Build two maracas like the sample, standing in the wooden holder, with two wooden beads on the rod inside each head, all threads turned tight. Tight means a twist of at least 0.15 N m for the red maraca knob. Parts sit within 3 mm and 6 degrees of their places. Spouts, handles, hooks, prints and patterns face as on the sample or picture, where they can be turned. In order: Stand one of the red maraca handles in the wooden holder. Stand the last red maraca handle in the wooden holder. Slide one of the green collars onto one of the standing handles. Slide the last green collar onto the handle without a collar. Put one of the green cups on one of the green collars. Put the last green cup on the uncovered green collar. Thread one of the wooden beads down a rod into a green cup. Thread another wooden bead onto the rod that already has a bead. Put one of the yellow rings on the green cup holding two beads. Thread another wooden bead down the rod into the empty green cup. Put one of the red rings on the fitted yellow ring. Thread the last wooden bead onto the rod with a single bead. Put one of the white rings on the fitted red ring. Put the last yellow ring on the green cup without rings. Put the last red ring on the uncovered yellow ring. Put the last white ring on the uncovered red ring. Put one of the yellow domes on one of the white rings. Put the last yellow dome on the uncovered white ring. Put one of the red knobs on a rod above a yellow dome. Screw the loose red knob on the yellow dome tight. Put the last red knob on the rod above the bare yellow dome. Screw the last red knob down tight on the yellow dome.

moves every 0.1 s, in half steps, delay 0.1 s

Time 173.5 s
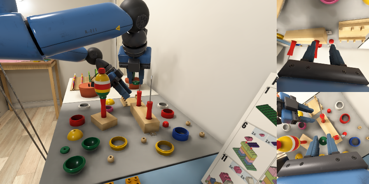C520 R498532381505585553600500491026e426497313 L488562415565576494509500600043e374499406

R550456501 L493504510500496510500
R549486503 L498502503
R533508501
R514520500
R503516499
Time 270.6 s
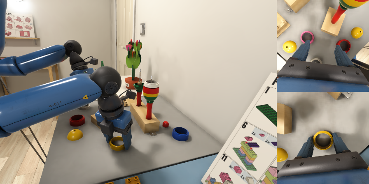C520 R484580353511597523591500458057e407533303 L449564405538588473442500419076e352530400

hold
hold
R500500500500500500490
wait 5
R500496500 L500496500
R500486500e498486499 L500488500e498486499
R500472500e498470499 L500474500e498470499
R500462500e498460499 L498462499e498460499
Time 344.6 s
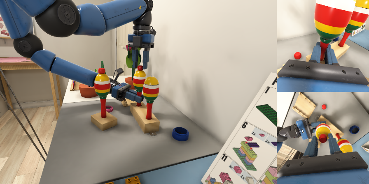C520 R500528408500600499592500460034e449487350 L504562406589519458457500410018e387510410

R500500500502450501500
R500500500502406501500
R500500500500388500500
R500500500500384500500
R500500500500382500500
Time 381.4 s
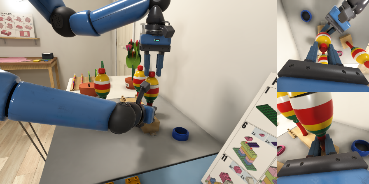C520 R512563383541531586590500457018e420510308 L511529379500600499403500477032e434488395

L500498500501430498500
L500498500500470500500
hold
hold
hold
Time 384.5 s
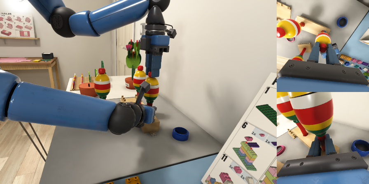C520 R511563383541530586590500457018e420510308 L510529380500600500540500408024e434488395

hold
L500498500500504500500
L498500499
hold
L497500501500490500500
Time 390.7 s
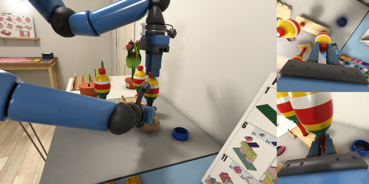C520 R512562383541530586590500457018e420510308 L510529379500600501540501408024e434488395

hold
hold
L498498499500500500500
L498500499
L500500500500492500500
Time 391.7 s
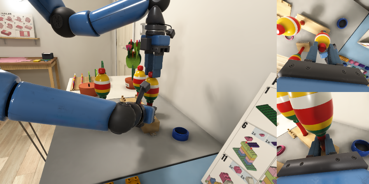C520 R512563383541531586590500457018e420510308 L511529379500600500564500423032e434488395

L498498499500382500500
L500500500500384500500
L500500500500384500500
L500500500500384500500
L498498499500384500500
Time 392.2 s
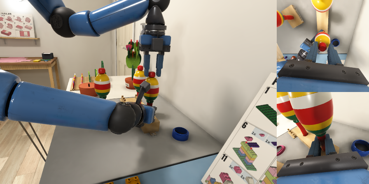C520 R512563383541531586590500457018e420510308 L510529379500600500597500524032e434488395

L498498499500384500500
L499500502500382500500
L499500502499382502500
L500498500499384502500
L500498500500384500500
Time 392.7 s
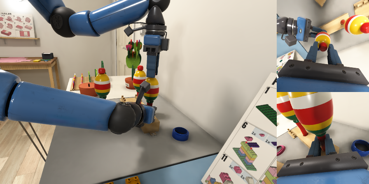C520 R512563383541531586590500457018e420510308 L510529379500600500521500598032e434488395

L498500499500384500500
L498500499500384500500
L500500500500382500500
L499500502500382500500
L499498502500384500500
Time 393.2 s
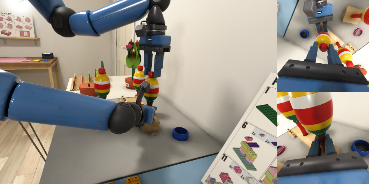C520 R512563383541531586590500457018e420510308 L511529379500600500421500562032e434488395

L500498500500384500500
L500498500500384500500
L498500499500384500500
L498500499500390500468
L500500500500428500500
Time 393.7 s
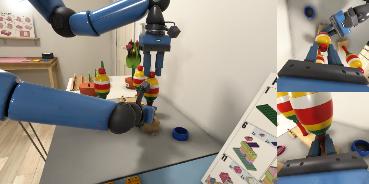C520 R512563383541531586590500457018e420510308 L511529379500600499406500467032e434488395

L500498500500470500500
hold
hold
hold
hold
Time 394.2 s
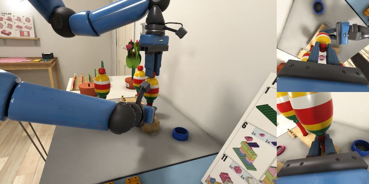C520 R512563383541531586590500457018e420510308 L511529379500600499429500430024e434488395

hold
L499500502500550500500
L499500502500600500500
L499500502500616500500
L500500500500616500500
L500500500501618498500
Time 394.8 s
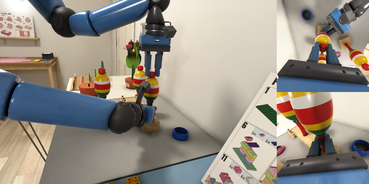C520 R512563383541531586590500457018e420510308 L510529379500600499400500493024e434488395

L500500500501618498500
L500500500500618500500
L502498501500618500500
L502498501500618500500
L502498501501618498500
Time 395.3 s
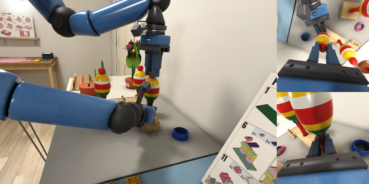C520 R512563383540531586590501457018e420510308 L510529379499600500450500587024e434488395

L500498500499616497500
L500498500498616499500
L500498500500618500500
L501498498500618500500
L501498498500618500500
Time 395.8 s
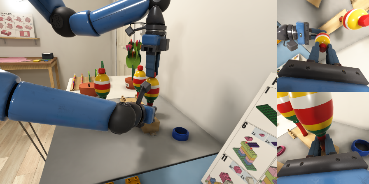C520 R512563383541531586590501457018e420510308 L510529380499600500556500583024e434488395

L501498498499618497500
L501498498498618499500
L501498498498618499500
L499498497498618499500
L498498499500618500500
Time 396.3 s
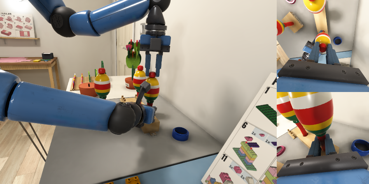C520 R512563383541531586590500457018e420510308 L511529380500600500599500486024e434488395

L500498500500618500500
R497500501500500500540 L500498500498610499510
R497500501500498500540 L500498500498570499509
R497500501500498500540 L500500500501526498500
R500498500498498499540
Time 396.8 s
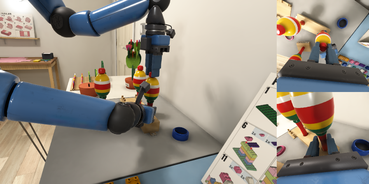C520 R511563383541531586590501457034e419510308 L510529380500600500554500416023e434488395

R500498500498498499531
R500498500500500500500
hold
R500500500
L498498499500492500500
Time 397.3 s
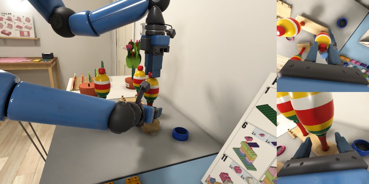C520 R511563383541531586590500457072e419510308 L511529380500600501553500415032e434488395

L498498499500450500500
L500500500500406500500
L500500500500388500500
R500496500 L500498500500386500500
R500482500504500498500 L500498500500384500500
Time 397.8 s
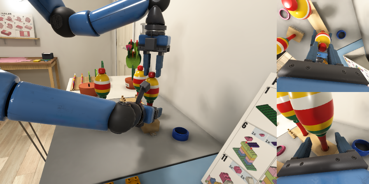C520 R511562383541531586590500457072e420510308 L510529379500600501595500469032e434488395

R500468500507500497500 L499500502500382500500
R500456500507500497500 L499500502500382500500
R500452500508500496500 L498500499500384500500
R500450500508500496500 L498498499500384500500
R499452502508500496500 L500500500500384500500
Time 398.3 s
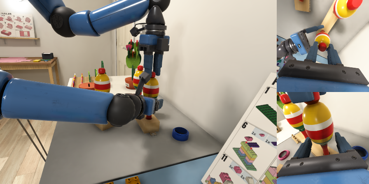C520 R511552383541525588590500457072e417510307 L510529379500600500570500572032e434488395

R499456502508500496500 L500500500500384500500
R500462500507500497473 L500500500500384500500
R500478500 L500498500500384500500
L500498500500384500500
L500500500500382500500
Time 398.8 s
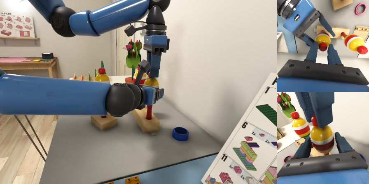C520 R511543383542520589590500457072e414510306 L510529379500600500466500594032e434488395

L500500500500384500500
L498500499500384500500
L498500499500384500500
L500500500500384500500
L500498500500384500500
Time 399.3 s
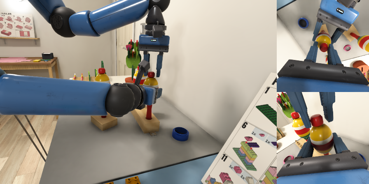C520 R511543383542520589590500457058e414510306 L510529379500600500401500512032e434488395

L500498500500382500500
L500500500500390500468
L500500500500430500500
L500500500500472500500
L500498500500492500500
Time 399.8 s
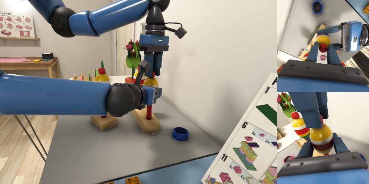C520 R511543383542520589590500457058e414510306 L510529379500600499426500433029e434488395

hold
hold
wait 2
L500500500501550498506
L500500500501600498500
L499500502500616500506
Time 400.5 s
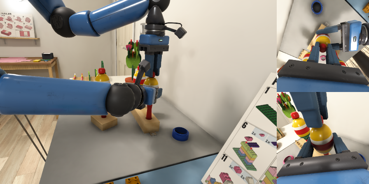C520 R512543383542520588590500457058e414510306 L510529379500600499419500442023e434488395

L501500503500618500500
L502500501500620500500
L502498501500618500500
L502498501501618498500
L502498501501620498500
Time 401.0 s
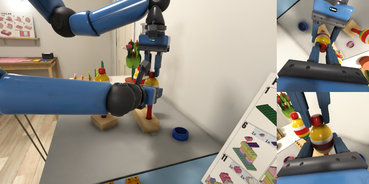C520 R512543383542520588590501456058e414510306 L510529379499600499412500547023e434488395

L502498501500620500500
L503498499500618500500
L503498499498618499500
L503498499498620499500
L504498498499620497500
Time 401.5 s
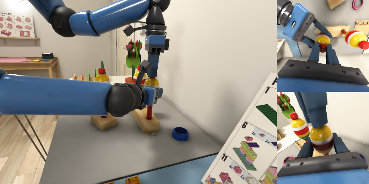C520 R512543383543519588590501456058e414510306 L510529380499600500492500600023e434488395

L502498497499620497500
L502500497498620499500
L502500497498618499500
L502498497498620499500
L501498496498616499500
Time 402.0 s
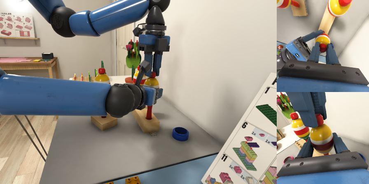C520 R512543383543519588590502456058e414510306 L510529380500600501591500540023e434488395

L501498496498594499500
L502498497500572500506
L501498498500562500500
L503498499500560500500
L502498501500560500500
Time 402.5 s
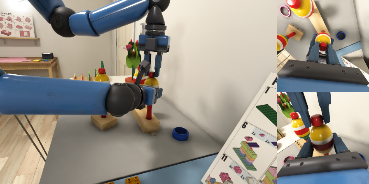C520 R512543383543520588590501456058e414510306 L510529379500600500592500460025e434488395

L503498499498560499506
L501500498498558499500
L501498498498556499500
L501498498501536498500
hold
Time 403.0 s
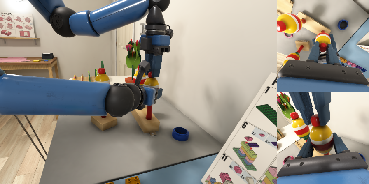C520 R512543383543519588590501456058e414510306 L510529380500600500561500421025e434488395

L501500498498502499500
hold
hold
hold
L499498497500516500500
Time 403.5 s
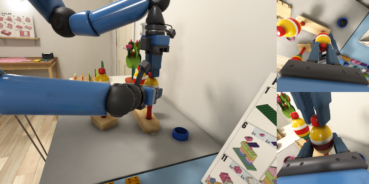C520 R512543383543520588590501456058e414510306 L510529380500600500553500415025e434488395

L499498497500530500500
L501500498498534499500
L501500498498532499500
L501498498500520500500
hold
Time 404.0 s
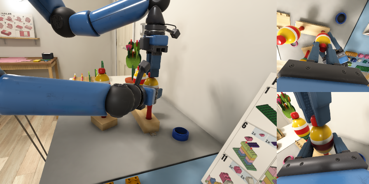C520 R512543383542519588590501457058e414510306 L510529380500600500531500405024e434488395

hold
R499498502500498500521 L499500497498500499513
hold
L498500499
R499500502498500499500
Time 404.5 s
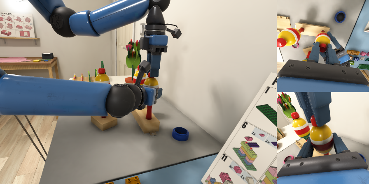C520 R512543383542519589590501457058e414510306 L511529380500600500528500404026e434488395

hold
hold
R498498496 L500496500
R492498480 L500482500
R485496463 L498470499501500498500
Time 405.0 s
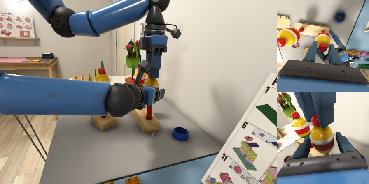C520 R511543383542520589590500457079e414510306 L510528380500600500528500404037e434488395

R476496440 L491470496503500495500
R470498421 L479480492504500491500
R473498413 L466492489506500480500
R480500413 L457502485508500471500
R486502429 L448512484510500468500
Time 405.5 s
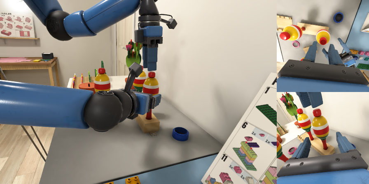C520 R505543365542520589590500457079e404510303 L506523378509600503528500404037e428492394

R490502452 L439516479510500468500
R497502476 L433520478508500479500
R500500493 L433520478503500492500
L447518482499500502500
L463514487498500506500
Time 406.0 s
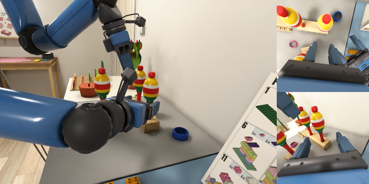C520 R503543353542519589590500457079e401510304 L489527373531594509528500404037e404505395

L481506492
hold
hold
hold
hold
